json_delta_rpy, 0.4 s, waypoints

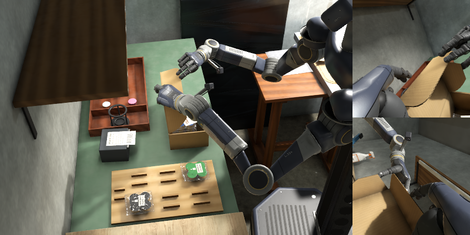R 602 -182 236, 73 58 -37, -15 66 74, 96, tips 15 -13 123, 23 103 125, 6 107 125, -10 41 66, -21 39 60. L 629 -37 237, 17 -50 -85, -72 52 -46, 96, tips 15 11 122, 24 -106 124, 6 -106 125, -10 -40 66, -21 -39 60. Base. Camera 485 1127 1250, 8 -72 -69, -100 -6 -4

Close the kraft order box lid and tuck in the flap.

{"right": {"position": {"x": 0.1, "y": 0.1, "z": -0.1}, "rotation": {"roll": 0.1, "pitch": 0.0, "yaw": 0.0}, "thumb": {"thumb_x": -0.4, "thumb_y": 1.6, "thumb_z": 0.9}, "index": {"index_x": 0.0, "index_y": -5.0, "index_z": 1.0}, "middle": {"middle_x": -0.1, "middle_y": -0.3, "middle_z": 0.5}, "ring": {"ring_x": 0.0, "ring_y": 0.0, "ring_z": 0.2}, "little": {"little_x": 0.2, "little_y": 0.0, "little_z": 0.0}}, "left": {"position": {"x": 3.6, "y": -3.6, "z": -9.8}, "rotation": {"roll": 10.4, "pitch": 7.5, "yaw": 1.2}, "thumb": {"thumb_x": 0.6, "thumb_y": -3.1, "thumb_z": 1.1}, "index": {"index_x": -0.5, "index_y": 0.1, "index_z": 0.0}, "middle": {"middle_x": 0.1, "middle_y": 0.0, "middle_z": 0.0}, "ring": {"ring_x": -0.1, "ring_y": 0.0, "ring_z": 0.4}, "little": {"little_x": 0.3, "little_y": -0.1, "little_z": -0.1}}, "base": {"forward": 0.1, "left": 0.0, "turn_left": 0.0}}
